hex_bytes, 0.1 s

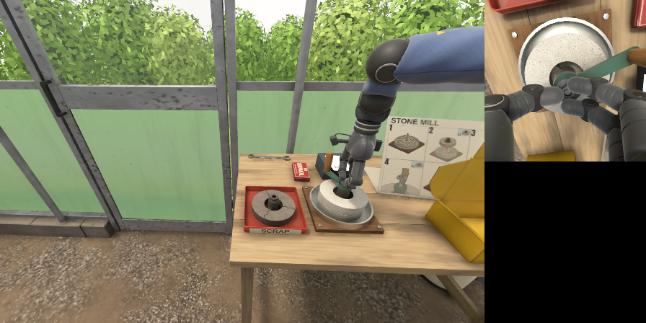R 340 402 505, 0 100 0, 28 0 96, 0, tips 0 -14 159, 15 12 161, -15 6 159. Base. Head 7 32. Camera 1331, 0 54 84, 100 0 0

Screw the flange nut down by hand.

7FC7F67F58028037A9F908007C080D80084D80D80086680D800800800800800
